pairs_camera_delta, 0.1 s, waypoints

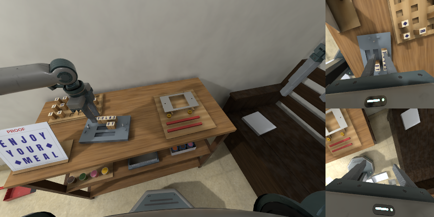R 450 -46 386, 0 65 76, 97 18 -15, 102. L -338 43 614, -1 65 76, -10 -76 65, 32. Base. Camera 589, 0 -65 -76

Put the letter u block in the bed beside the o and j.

R: position x=-1 y=+0 z=+0 rotation rx=+0.0 ry=-0.3 rz=-0.5 | L: position x=-54 y=-12 z=+7 rotation rx=+0.2 ry=+1.3 rz=+1.4 | base forward=+0 left=+0 turn_left=+0.0
